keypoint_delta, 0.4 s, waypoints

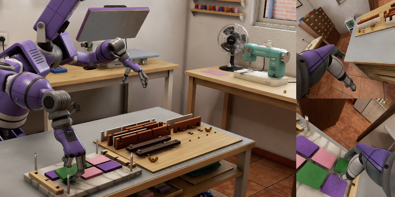R -215 591 1239, -14 98 14, 68 20 -71, 47, tips 15 14 124, 24 76 126, 7 76 125, -10 43 56. L -52 533 2161, 0 100 0, -98 0 21, 96, tips 15 12 123, 21 -106 124, 4 -106 125, -13 -107 122. Base. Camera 654, 1 27 96, 100 -4 0

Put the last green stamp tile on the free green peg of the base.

R500504499511503489490497511t501515498i499491499m499493498r500499501 L500500500
